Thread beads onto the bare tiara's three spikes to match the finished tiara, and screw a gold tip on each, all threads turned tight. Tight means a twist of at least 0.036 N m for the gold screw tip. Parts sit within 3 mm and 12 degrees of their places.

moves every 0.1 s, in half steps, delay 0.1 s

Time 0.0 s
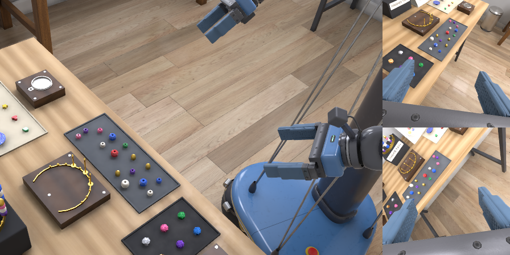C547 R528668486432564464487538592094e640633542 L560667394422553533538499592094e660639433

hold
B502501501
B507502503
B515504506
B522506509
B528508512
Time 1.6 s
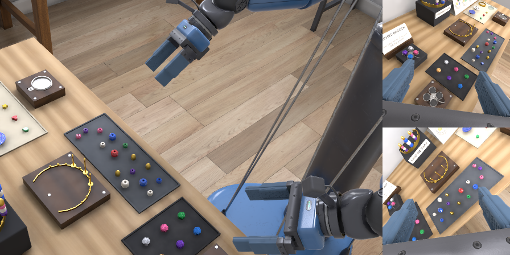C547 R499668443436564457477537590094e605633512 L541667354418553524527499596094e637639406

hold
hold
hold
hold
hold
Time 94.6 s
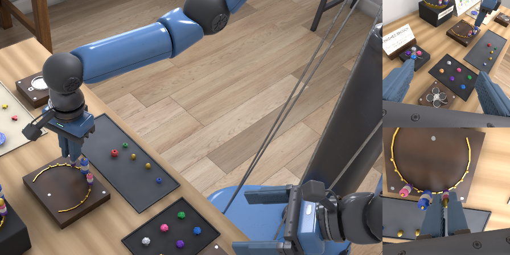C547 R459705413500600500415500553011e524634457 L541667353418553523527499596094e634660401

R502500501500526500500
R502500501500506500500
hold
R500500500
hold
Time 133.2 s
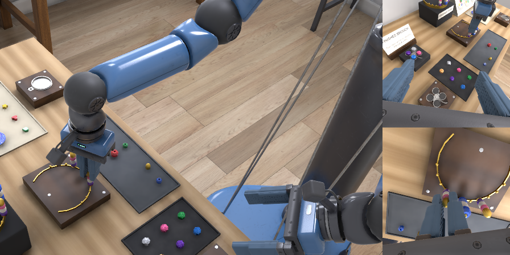C547 R470705401500600500410500543011e530636453 L541667353418553523527499596094e634660401

R500500500500526500500
hold
hold
R500498500500500500500
hold
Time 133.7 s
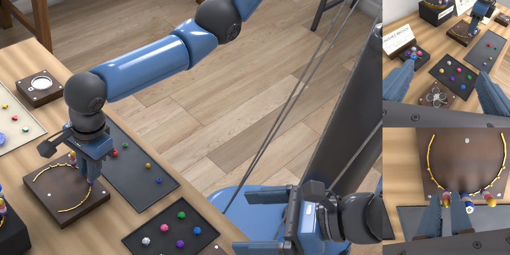C547 R470705401500600500421500561017e530636453 L541667353418553523527499596094e634660401

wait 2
R500500500500454500500
R500500500500408500500
R502498501500392500500
R502498501500392500500
R500500500500392500500
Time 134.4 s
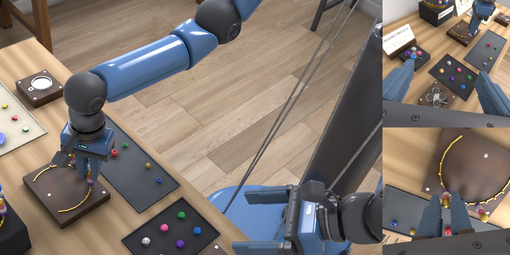C547 R470705401500600500401500510017e530636453 L541667353418553523527499596094e634660401

R500500500500390500500
R500500500500390500500
R500500500500392500500
R500500500500390500500
R499498502500390500500
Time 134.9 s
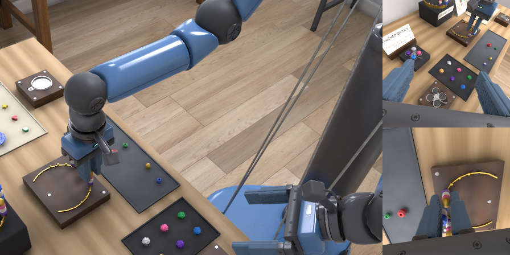C547 R470705401500600500441500419017e530636453 L541667353418553523527499596094e634660401

R501498503500392500500
R502500501500392500500
R500500500500390500500
R500500500500390500500
R500500500500392500500
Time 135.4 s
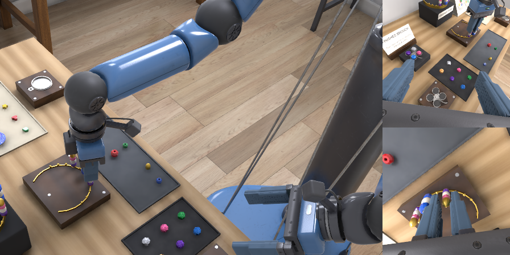C547 R470705401500600500541500409017e531636453 L541667353418553523527499596094e634660401

R500500500502392501500
R500498500502392501500
R502498501500390500500
R500500500500390500500
R500500500500392500500
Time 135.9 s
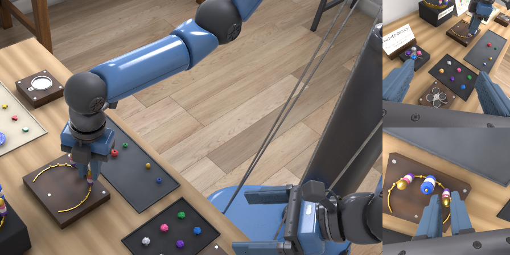C547 R470705401500600500599500489017e531636453 L541667353418553523527499596094e634660401

R500498500500392500500
R500500500500390500500
R500500500500390500500
R500498500500392500500
R500498500500392500500
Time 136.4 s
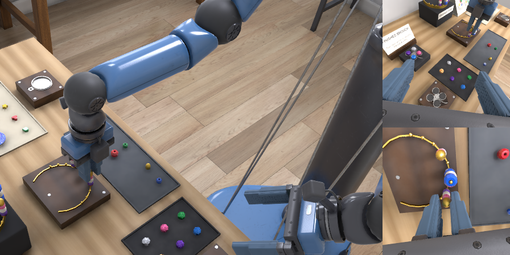C547 R470705401500600500559500581017e530636453 L541667353418553523527499596094e634660401

R500500500500392500500
R500500500500390500500
R500500500500398500490
R502498501500436500500
R502498501500474500500
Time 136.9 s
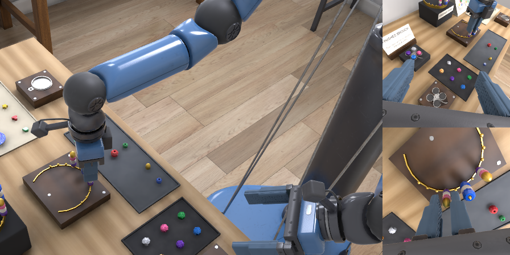C547 R470705401500600500462500593017e530636453 L541667353418553523527499596094e634660401

R500500500500492500500
R500500500
hold
hold
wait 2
R500500500500546500500
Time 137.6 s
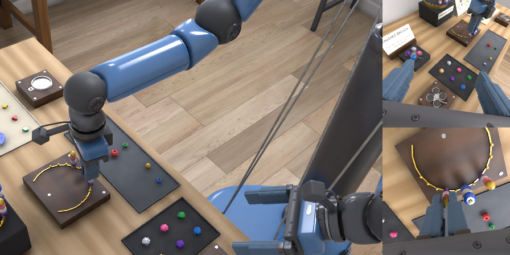C547 R470705401500600500451500587011e530636453 L541667353418553523527499596094e634660401

R500500500500594500500
R500500500500608500500
R500500500500608500500
R500500500500608500500
R500500500500608500500
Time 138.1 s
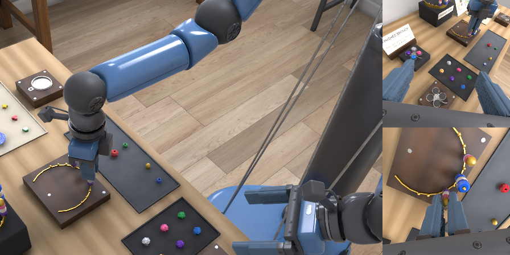C547 R470705401500600500525500597011e530636453 L541667353418553523527499596094e634660401

R500500500500610500500
R500500500500610500500
R500500500500610500500
R500500500500610500500
R500500500500608500500
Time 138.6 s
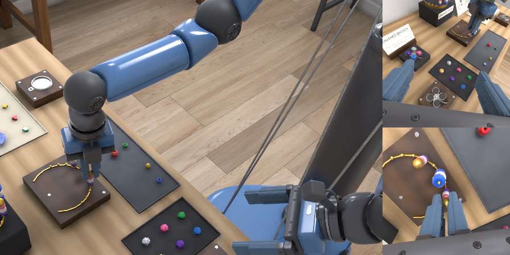C547 R470705401500600500596500527011e530636453 L541667353418553523527499596094e634660401

R500500500500608500500
R500500500500610500500
R500500500500610500500
R500500500500608500500
R500500500500608500500
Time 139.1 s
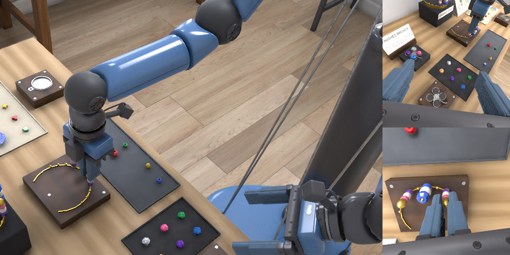C547 R470705401500600500571500430011e531636453 L541667353418553523527499596094e634660401

R500500500500610500500
R500500500500608500500
R500500500500608500500
R500500500500610500500
R500500500500610500500
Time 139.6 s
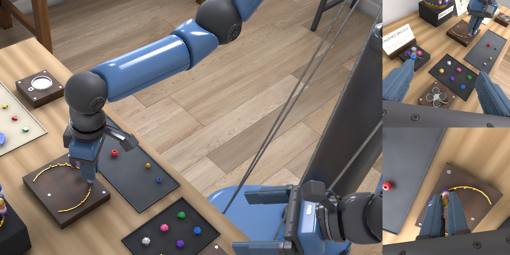C547 R470705401500600500475500403011e531636453 L541667353418553523527499596094e634660401

R500500500500608500500
R500500500500608500500
R500500500500610500500
R500500500500610500500
R500500500500608500500
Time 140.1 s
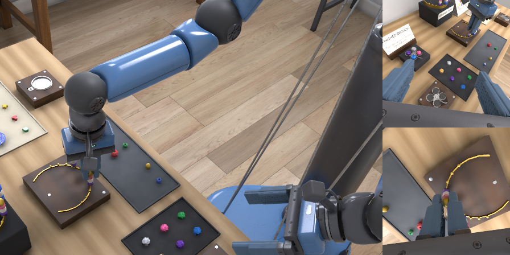C547 R470705401500600500404500473011e530636453 L541667353418553523527499596094e634660401

R500502500500608500500
R500502500500602500510
R500502500500566500506
R500502500500528500500
hold
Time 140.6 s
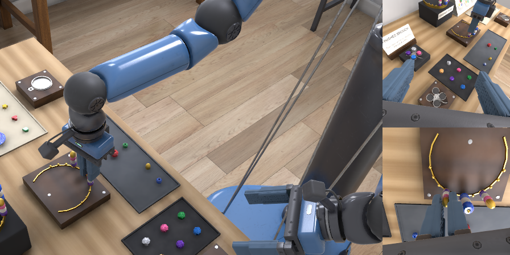C547 R470705401500600500419500559012e530636453 L541667353418553523527500596094e634660401

hold
R500498500
hold
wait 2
R500498500500454500500
R500498500500408500500
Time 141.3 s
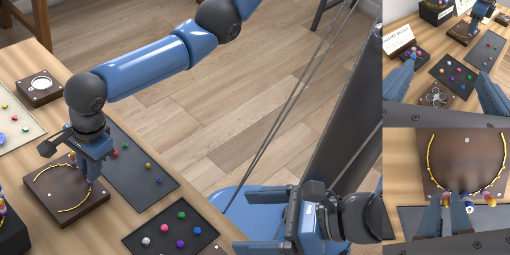C547 R470706401500600500421500561017e530636453 L541667353418553523527499596094e634660401

R500500500500392500500
R502500501500390500500
R500498500500390500500
R500500500500392500500
R500500500500392500500
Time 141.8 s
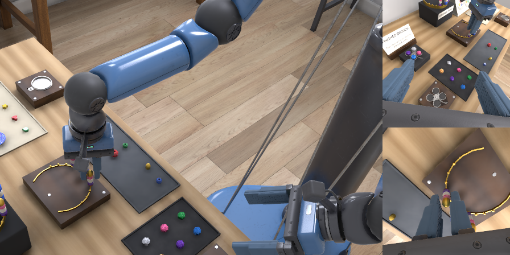C547 R470705401500600500405500469017e530636453 L541667353418553523527499596094e634660401

R502500501500390500500
R500498500500390500500
R500500500501390498500
R499500502501390498500
R499498502500392500500
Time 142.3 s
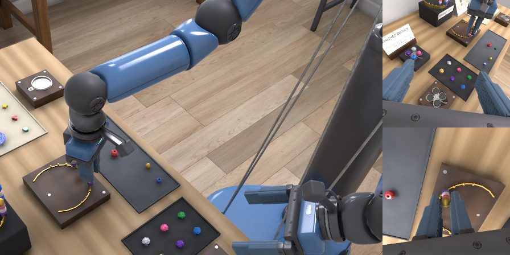C547 R470706401500600500479500402017e530636453 L541667353418553523527499596094e634660401

R500498500500392500500
R502500501500390500500
R500500500500390500500
R500500500500392500500
R500498500500392500500
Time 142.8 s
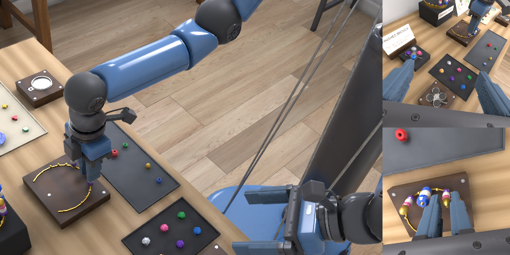C547 R470706401500600500574500433017e530636453 L541667353418553523527499596094e634660401

R502500501500390500500
R500500500500390500500
R500498500500392500500
R500498500500392500500
R500500500500390500500
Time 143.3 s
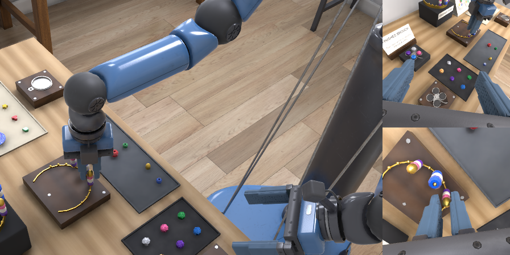C547 R470705401500600500595500530017e530636453 L541667353418553523527499596094e634660401

R500500500500390500500
R500500500500392500500
R500500500500392500500
R500498500500390500500
R502498501500390500500
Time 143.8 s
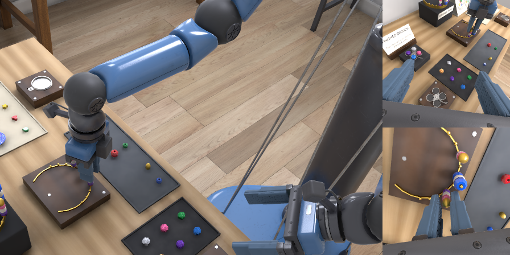C547 R470706401500600500522500598017e530636453 L541667353418553523527499596094e634660401

R502500501500398500490
R500500500500434500500
R500498500500472500500
hold
R500500500
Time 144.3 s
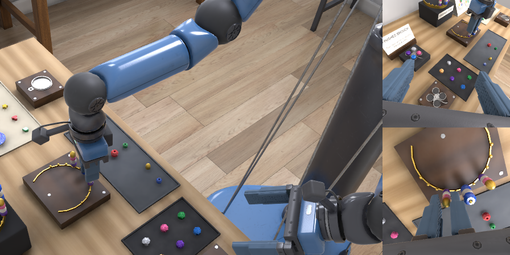C547 R470705401500600500451500587017e530636453 L541667353418553523527499596094e634660401

hold
hold
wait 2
R500500500500546500500
R500500500500590500500
R500500500500604500500
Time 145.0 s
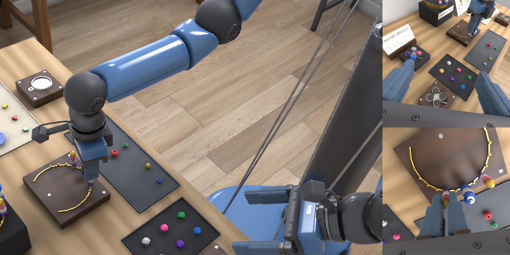C547 R470705401500600500464500593011e530636453 L541667353418553523527499596094e634660401

R500500500500606500500
R500500500500608500500
R500500500500606500500
R500500500500606500500
R500500500500606500500
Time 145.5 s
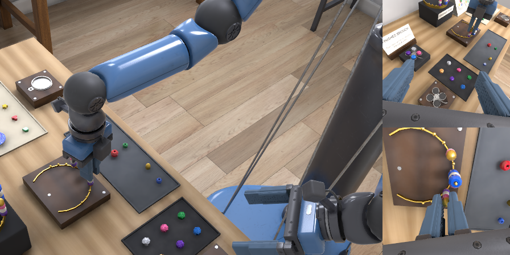C547 R470705401500600500560500580011e530636453 L541667353418553523527499596094e634660401

R500500500500606500500
R500500500500606500500
R500500500500606500500
R500500500500606500500
R500500500500606500500
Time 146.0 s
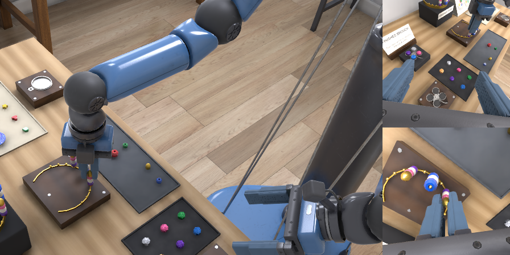C547 R470705401500600500600500491011e530636453 L541667353418553523527499596094e634660401

R500500500500608500500
R500500500500606500500
R500500500500606500500
R500502500500606500500
R500502500500606500500
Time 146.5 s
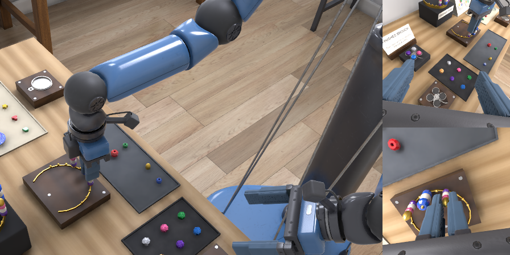C547 R470705401500600500544500410011e531636453 L541667353418553523527499596094e634660401

R500502500500606500500
R500502500500606500500
R500500500500606500500
R500500500500608500500
R500500500500608500500
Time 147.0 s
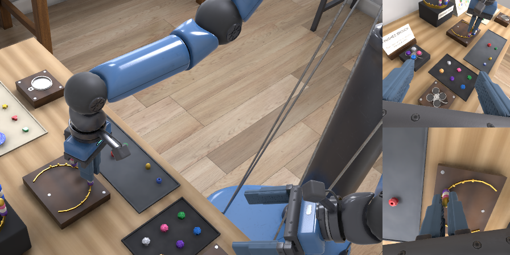C547 R470706401500600500447500415011e531636453 L541667353418553523527499596094e634660401

R500500500500606500500
R500500500500606500500
R500500500500606500500
R500500500500608500500
R500500500500600500510
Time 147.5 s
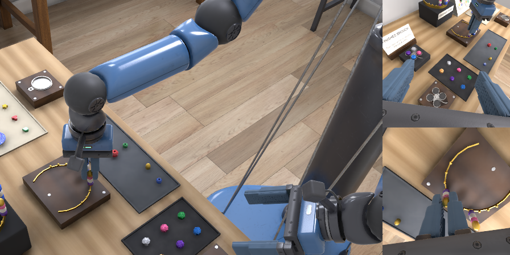C547 R470706401500600500400500501012e530636453 L541667353418553523527499596094e634660401

R500500500500564500506
R500500500500526500500
R500500500500508500500
hold
hold
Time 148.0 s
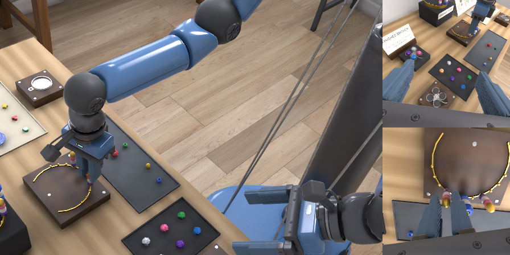C547 R470706401500600500413500550018e530636453 L541667353418553523527499596094e634660401

hold
hold
R500484500500484500500
R505470504500466500504
R528470518500462500500
R554482533500462500500
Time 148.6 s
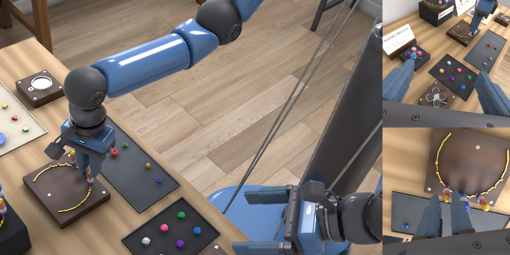C547 R471702402500600500406500535018e531637453 L541667353418553523527499596094e634660401

R571498545500462500500
R578516550500462500500
R575534547500462500500
R568546542501462498500
R556546534501462498500
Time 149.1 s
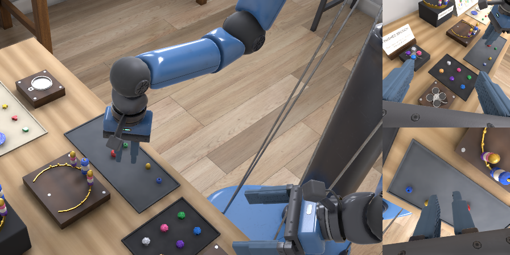C547 R490705414499600500400499499022e548651467 L541667353418553523527500596094e634660401

R545538528500462500500
R533528522500462500500
R524522517500462500500
R514512509500462500500
R507506504500458500500
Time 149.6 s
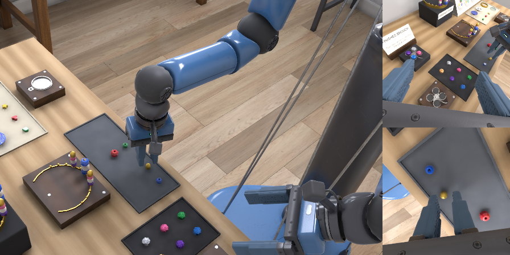C547 R500714421500600500407500463022e558656475 L541667353418553523527499596094e634660401

R502502501500440500500
R500500500502422501500
R500498500502414501500
R500498500501410498500
R500500500501410498500
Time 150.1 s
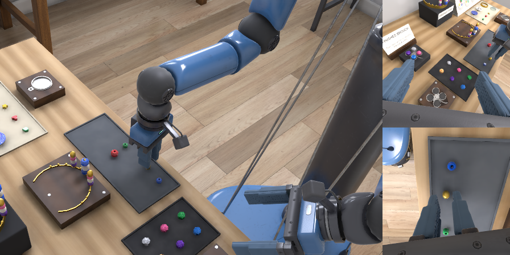C547 R501714421500600500451500413022e559656476 L541667353418553523527499596094e634660401

R500500500500410500500
R500500500500410500500
R500500500500412500500
R500498500500412500500
R500498500500416500500
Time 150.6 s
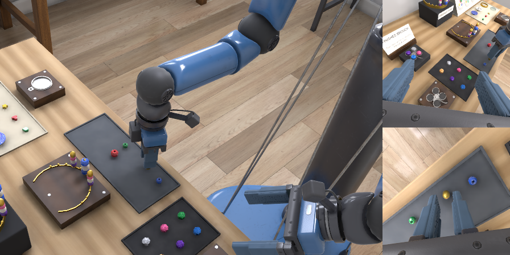C547 R501714421500600500534500406022e559656476 L541667353418553523527499596094e634660401

R500500500500444500500
R500500500500478500500
R502500501500494500500
hold
hold
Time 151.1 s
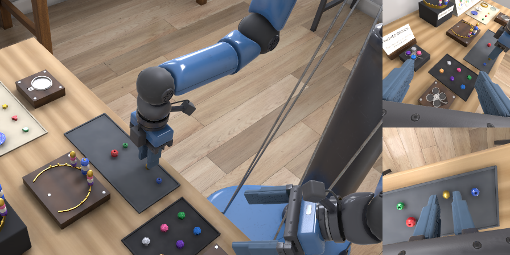C547 R501714421500600500564500423022e559656476 L541667353418553523527499596094e634660401

hold
R500510500
R500520500
R500522500
R500520500
R500514500
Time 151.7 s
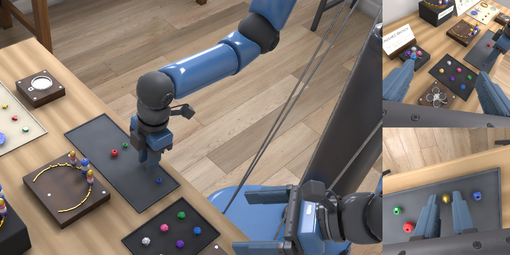C547 R501718421500600500564500423022e559656476 L541667353418553523527499596094e634660401

R500508500
hold
hold
R500500500500500500485
hold
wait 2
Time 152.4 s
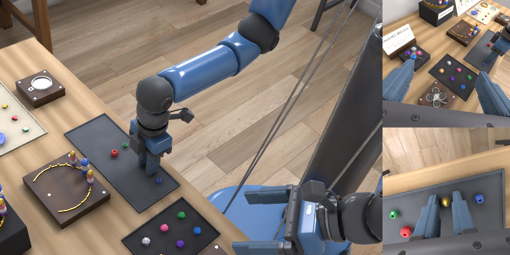C547 R501720421500600500564500423022e559656476 L541667353418553523527499596094e634660401

hold
hold
hold
hold
R494486500500484500500
R486468497500468500500
